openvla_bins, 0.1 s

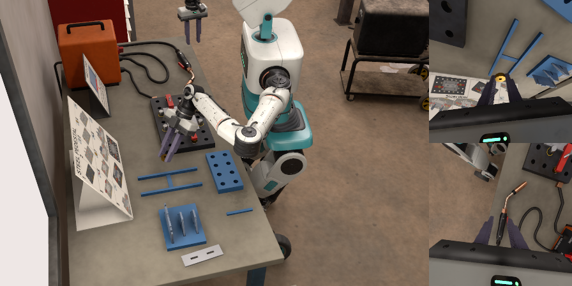R -100 -481 2242, -1 75 66, -92 25 -30, 40. L -182 49 1760, -42 88 24, 71 48 -52, 27. Base. Camera 1308, 2 -75 -66

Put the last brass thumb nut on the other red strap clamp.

128 128 128 128 128 128 79 127 115 142 127 133 132 32 128 128 128
